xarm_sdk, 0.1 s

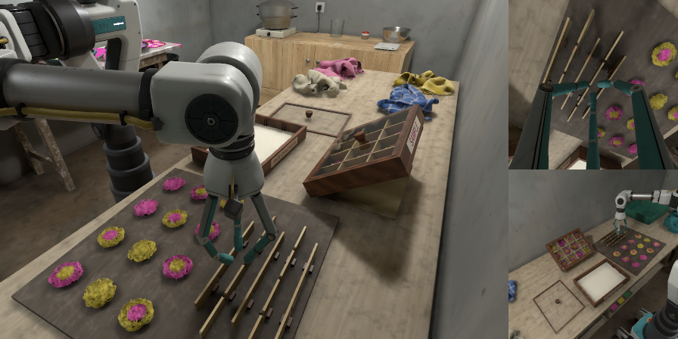R 658 -214 73, 0 0 -100, -99 -15 0, 20, tips 0 -16 199, 14 8 199, -14 8 200. Base. Camera 879 -474 472, -48 68 -56, 82 57 -1
arm.set_servo_cartesian([657.7, -213.6, 72.9, 179.9, 0.1, -81.6])
arm.set_gripper_position(96)
arm.move_thumb(0.0, -16.3, 199.3)
arm.move_index(14.0, 8.2, 199.3)
arm.move_middle(-14.4, 8.0, 199.6)
base.move(0.0, 0.0, 0.0)

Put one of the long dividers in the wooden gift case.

arm.set_servo_cartesian([657.8, -213.8, 69.8, 179.8, 0.1, -81.5])
arm.set_gripper_position(98)
arm.move_thumb(0.0, -16.5, 199.4)
arm.move_index(13.8, 8.2, 199.4)
arm.move_middle(-14.3, 8.4, 199.5)
